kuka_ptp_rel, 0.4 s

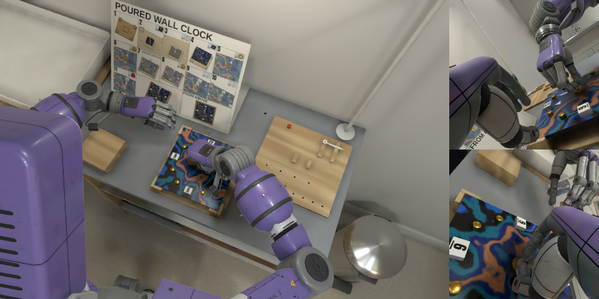R joints 70 43 -62 101 73 -52 -23, 482 -69 41, 3 7 -100, 38 92 7, 2, tips 18 34 107, 18 57 108, 7 44 63, -10 43 56. L joints 76 35 -62 64 142 -58 -95, 553 55 90, 7 -64 -77, -9 76 -64, 30, tips 15 -24 124, 21 -70 126, 4 -69 126, -12 -70 122. Torso joints 439. Base. Camera 152 -238 1033, 37 11 -92, 28 -96 0

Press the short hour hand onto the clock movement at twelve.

R: PTP_REL {A1 -0.21, A2 -0.61, A3 -0.36, A4 -1.06, A5 -0.42, A6 0.08, A7 -0.29}
R: GRIP(0.3)
L: PTP_REL {A1 0.08, A2 -0.16, A3 0.01, A4 -0.36, A5 0.02, A6 -0.18, A7 -0.07}
